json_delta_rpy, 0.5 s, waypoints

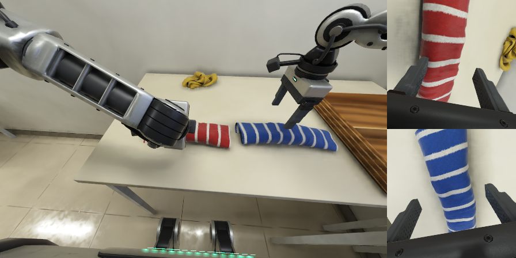R 430 -254 121, 1 0 -100, 100 -2 1, 94. L 395 52 81, 66 -2 -75, 75 -7 66, 66. Base. Head 3 49. Camera 118 4 385, 66 3 -75, 5 -100 0

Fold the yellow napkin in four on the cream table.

{"right": {"position": {"x": 0.0, "y": -0.1, "z": 0.0}}, "left": {"position": {"x": 13.0, "y": 1.7, "z": 27.4}, "rotation": {"roll": 4.3, "pitch": 13.5, "yaw": -6.6}, "grip": 0.68}, "base": {"forward": 0.1, "left": 0.0, "turn_left": 0.0}, "head": {"pan": 0.1, "tilt": 0.0}}
